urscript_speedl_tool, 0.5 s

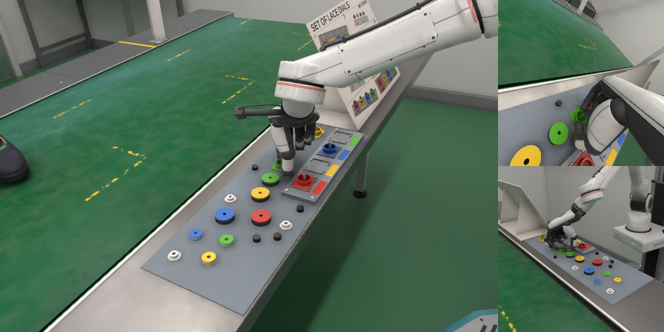R 48 549 833, 1 100 0, -5 0 100, 15, tips 24 40 154, 25 90 157, 9 62 105, -14 57 93, -30 56 84. Camera 551, -3 55 84, 100 6 0

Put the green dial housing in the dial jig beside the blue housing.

speedl(in_tool([0.000, -0.001, -0.014, 0.00, 0.00, 0.00]), a=5)
rq_move(255)
set_thumb([0.000, 0.004, 0.000])
set_index([0.000, -0.002, 0.001])
set_middle([0.000, 0.000, -0.010])
set_ring([0.000, 0.000, -0.010])
set_little([-0.001, 0.004, -0.011])
